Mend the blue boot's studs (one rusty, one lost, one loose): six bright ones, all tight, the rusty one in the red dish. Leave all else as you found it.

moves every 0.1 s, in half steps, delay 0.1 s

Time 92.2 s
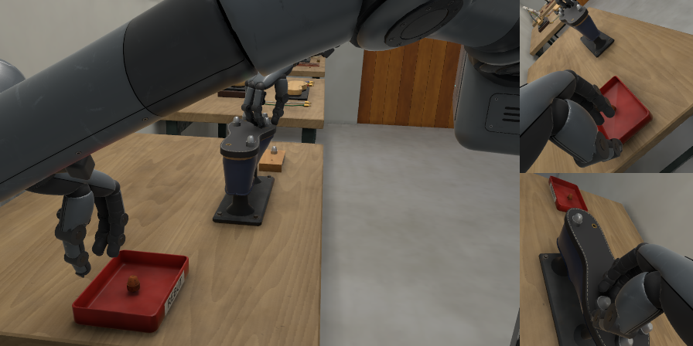C520 R503557500500600500420500440025t517526623i525568625m506568624r487540566e592465548 L451568367500600500473500404030t517476623i526430625m506430625r487460567e521491332

R502500502500454500500e495552521
R502500504500442500500
R502500502500428500500
R500498500500416500500
R498500500500404500500e432538487
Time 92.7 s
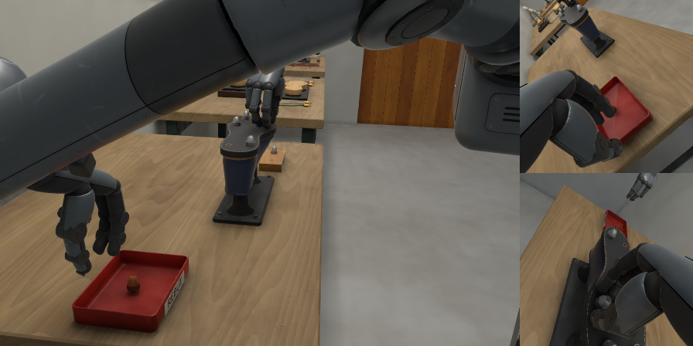C520 R504558500500600500464500407025t517526623i525568625m506568624r487540566e589477552 L451567368500600500473500404030t517476623i526430625m506430625r487460567e521491332

R498502500500392500500
R498500500500388500500e408530461
R498500500500386500500
R496500501502386502500e419520448
R498502502504386501500e426506443
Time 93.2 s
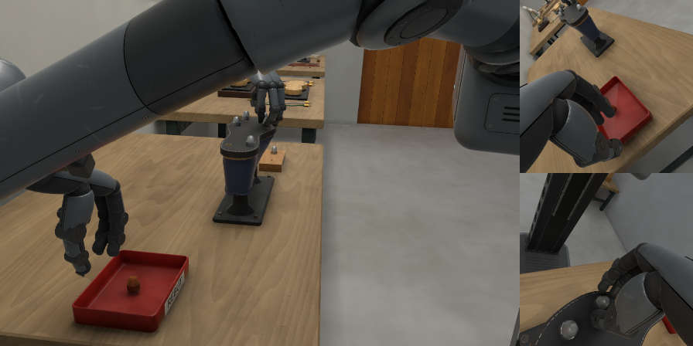C520 R503557500499600498561499421025t517526623i525568625m506568624r487540566e568487545 L451568368500600500473500404030t517476623i526430625m506430625r487460567e521491332

R498500502504386501500e438496443
R498502500504388501500
R498500500504388501500e467498464
R498500500502394502500
R498504500502434502500e490490485
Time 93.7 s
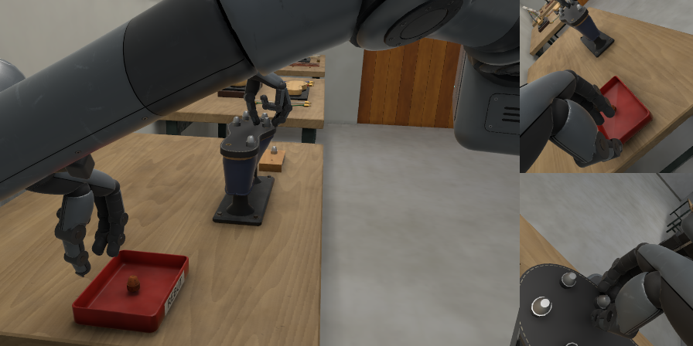C520 R502557500500600499599500514025t517526623i525568625m506568624r487540566e554488532 L451568368500600500473500404030t517476623i526430625m506430625r487460567e521491332

R500506502504476501500t500502500i500498500m500498500
R500504502t500504500i500496500m500496500
Ri500496500m500496500
Rt500504500i500495500m500496500
Rt500503500i500495500m500496500
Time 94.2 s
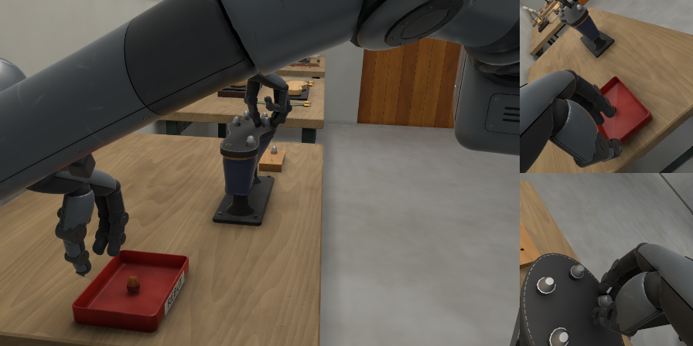C520 R503558500500600500594500533018t517530623i525565625m506564624r487540566e553487530 L451568368500600500473500404030t517476623i526430625m506430625r487460567e521491332

Rt500503500i500495500m500496500
Rt500503500i500495500m500496500
Rt500499500i500499500m500495500
Rt500503499i500497499m500499499
Rt501510497i500495498m500497498r500500498
Rt501517495i499492497m500494497r500500497
R498502500i499492497m500493497
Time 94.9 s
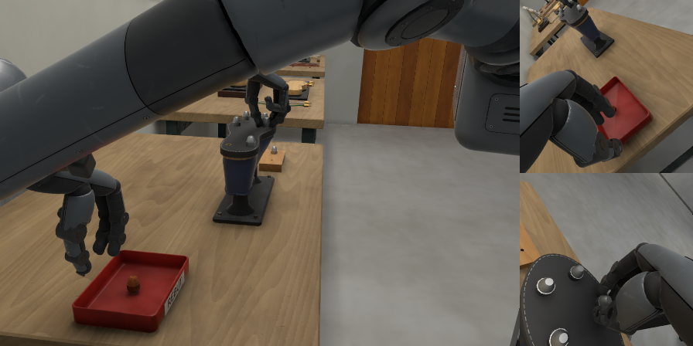C520 R503558500500600500594500533012t517532623i525561625m506560624r487540565e553487530 L451568368500600500473500404030t517476623i526430625m506430625r487460567e521491332

R498502500500508500500t502516495i499491497r500500497
R500502502500548500500m500493497r500500497
R500502502500590500500
R502502502500608500500r500500497e524504529
R502502502498612500500
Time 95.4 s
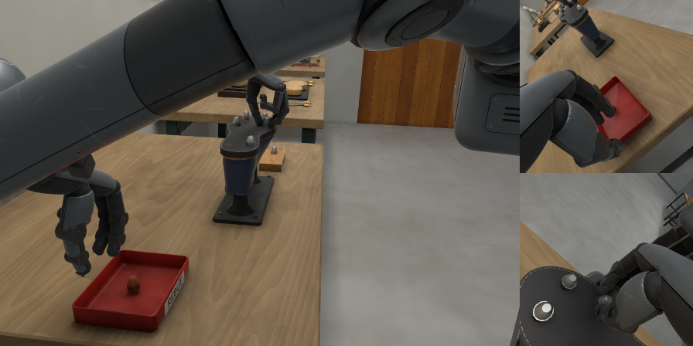C520 R503558500500600501599500488010t517533623i525560624m506560624r487540561e554488532 L451568368500600500473500404030t517476623i526430625m506430625r487460567e521491332

R502502500498612498500e548492544
R502502500498612498500r500501498
R502502500500614498500e573480551
R502502498500614500500
R502502498500612500500r500501499e588468541
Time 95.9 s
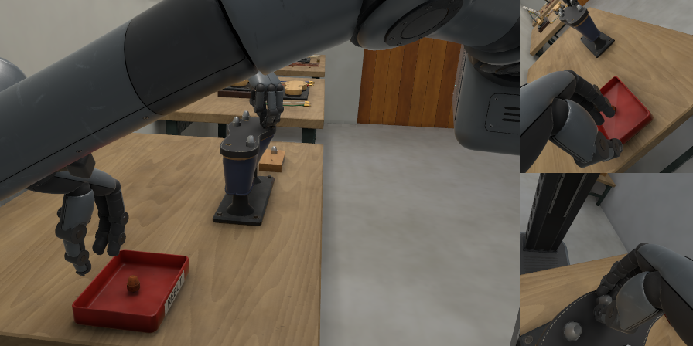C520 R503558500500600501537501407010t516533623i525560624m506560624r487541558e568485544 L451567368500600500473500404030t517476623i526430625m506430625r487460567e521491332

R502502498498610500500
R502502498498602500500e575460519
R502504498500592500500r500501499
R502504498500580500500
R500504498500562500500
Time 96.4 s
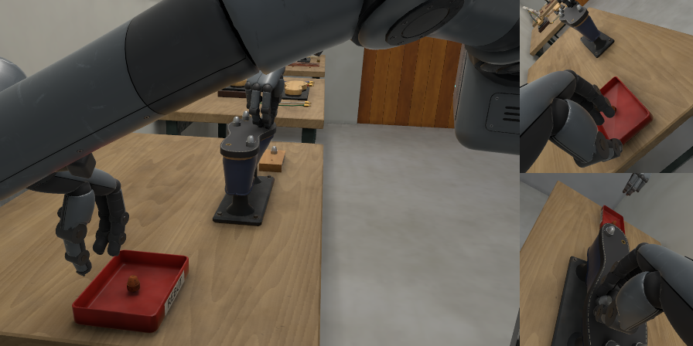C520 R504558500500600501446501416010t516533623i525560624m506560624r486542557e588475551 L451567368500600500473500404030t517476623i526430625m506430625r487460567e521491332

R500504498500550500500e512460486
R500504500500546500500
R500504498500546500500e512490498
R502504498500550500500
R502504498500558500500
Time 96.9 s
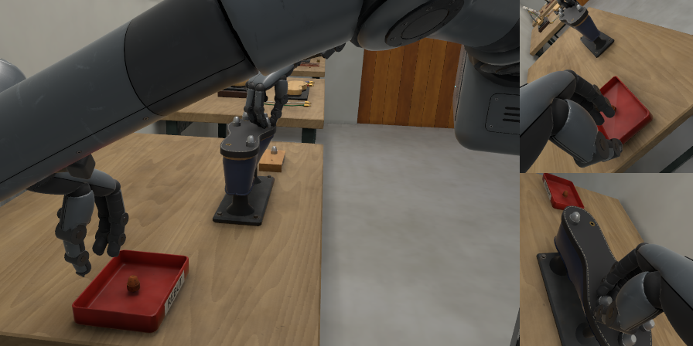C520 R504558499500600500413500451010t515533623i525559624m506560624r486543556e593467549 L451568368500600500473500404030t517476623i526430625m506430625r487460567e521491332

R500502500502564500500t505516495m500492497
R500502498502570500500
R500502498502586500500e463514497
R500502498502604500500
R498502498502612500500e409496467
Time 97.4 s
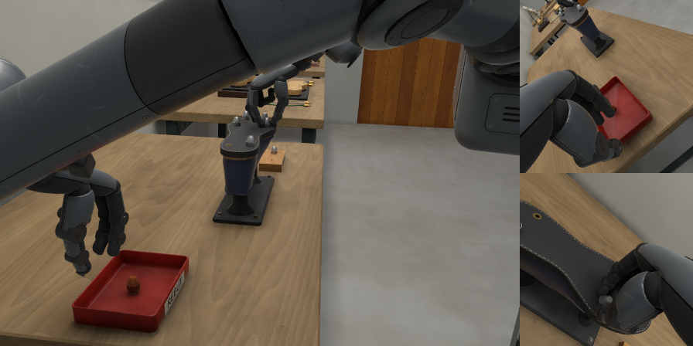C520 R503558499501600499402501519010t516534623i525560624m506561624r486543556e591474552 L451567368500600500473500404030t517476623i526430625m506430625r487460567e521491332

R498502498502614500500
R498502498502614498500e398494442
R498502500502612498500
R498502500503614496500e416508440
R498500500503602496500t503511497i500495499m500494498
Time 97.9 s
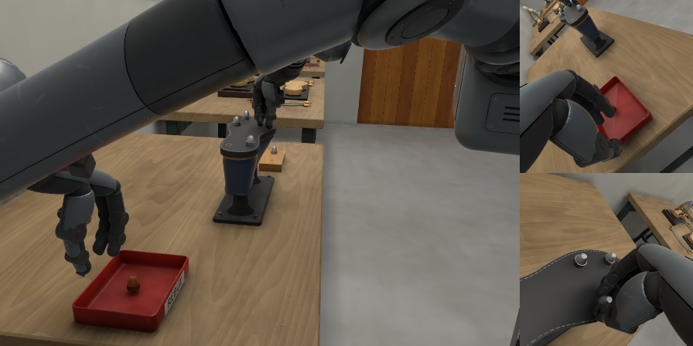C520 R503558500499600499470501595010t517533623i525559624m506560624r486543556e568473540 L451568368500600500473500404030t517476623i526430625m506430625r487460567e521491332

R500498498502560498500t501503499i500499499m500498499
R500496498502520498500t500499500i500501500m500501500
Rt500498500i500501500m500501500
Rt500498500i500501500m500502500
R500496498500500500500t500498500i500502500m500502500
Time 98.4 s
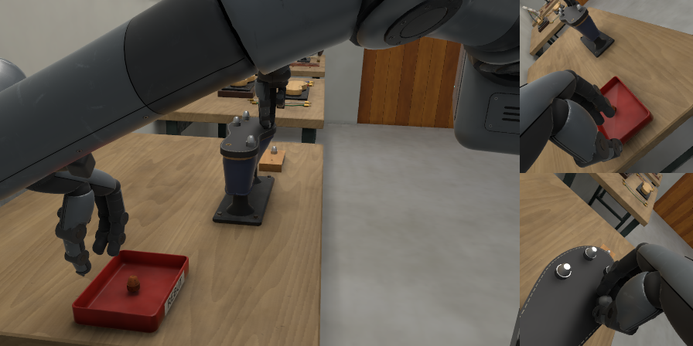C520 R502558500500600500507500600014t517531623i525562625m506562625r486543556e559475533 L451568368500600500473500404030t517476623i526430625m506430625r487460567e521491332

R500498500t500495500i501505499m500505499r500499502
Ri501506499m500505499r500499505
Ri500505500r500499505
R502500500500490500500m500501500r500499505
R502498500500448500500i500500501r500499505e527488519
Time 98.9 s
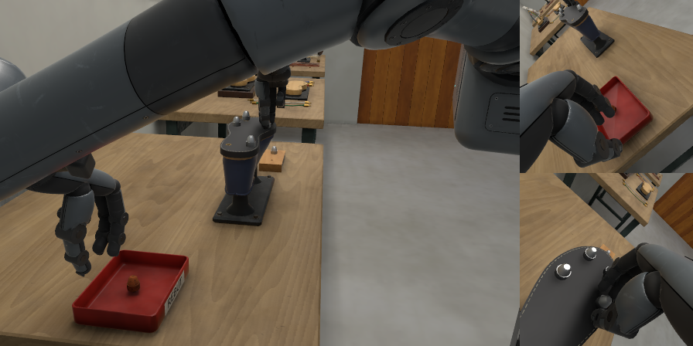C520 R502557499500600500506500600025t517527623i525568624m506568624r487541561e559475533 L451568368500600500473500404030t517476623i526430625m506430625r487460567e521491332

R502498500500408502500r500499505
R504498499500390502500e573490553
R506500501500386502500
R504500501500386502500e598504556
R504502499498388500500
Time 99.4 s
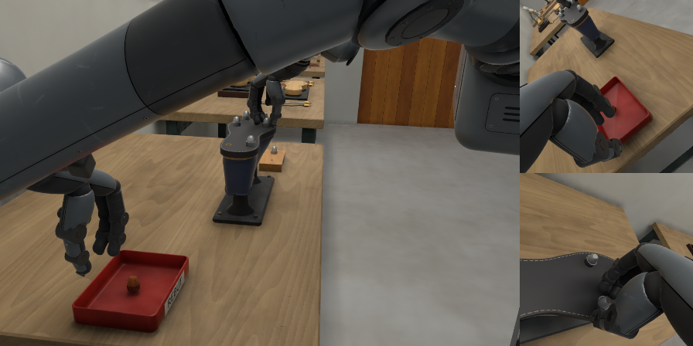C520 R503557499500600500426500567025t517526623i525568625m506568624r487540566e574473544 L451567368500600500473500404030t517476623i526430625m506430625r487460567e521491332

R504500499498388500500
R502500502500390502500e578500524
R502500502498408502500
R500500502498428502500e519472494
R500500502498434500500
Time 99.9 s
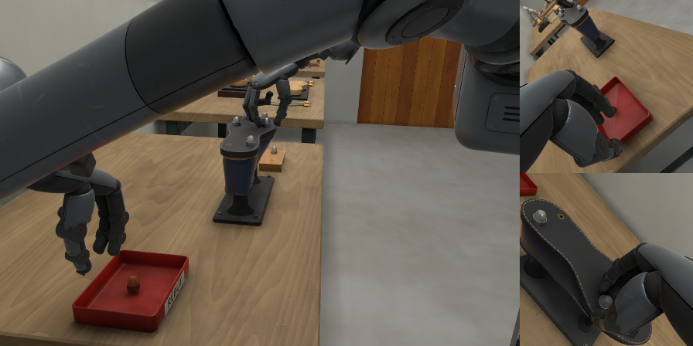C520 R504558499501600500402501479025t517526623i525568625m506568624r487540566e594473552 L451567368500600500473500404030t517476623i526430625m506430625r487460567e521491332

R498498502500440500500
R498498502500450502500e484478486
R498500502500454502500e488514504
R502502502500454500500e494540517
R502500502500452498500e492550519
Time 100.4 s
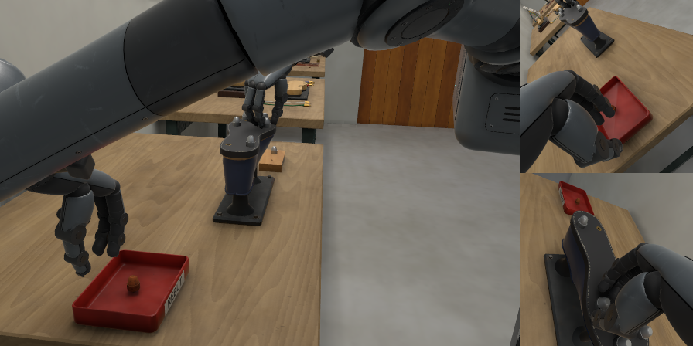C520 R503558499499600500425500434025t517526623i525568625m506568624r487540566e592467549 L451568367500600500473500404030t517476623i526430625m506430625r487460567e521491332

R502500502502442498500e482556516
R500500502500426500500
R500500500498412500500
R498498500498400500500e427536483
R498500500500392502500
